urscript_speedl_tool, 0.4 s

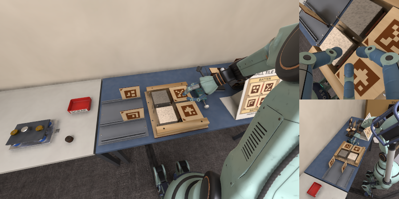R 206 459 386, -69 72 6, 70 64 31, 27, tips 0 -22 146, 19 11 147, -19 11 147. Base. Head -12 53. Camera 627, 0 79 61, 100 0 0

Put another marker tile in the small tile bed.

speedl(in_tool([0.080, -0.113, 0.082, -0.25, -0.17, -0.64]), a=5)
rq_move(206)
set_thumb([0.000, 0.000, 0.000])
set_index([0.000, 0.000, 0.000])
set_middle([0.000, 0.000, 0.000])
set_base([0.000, 0.000, 0.000])
set_head([0.00, 0.00])
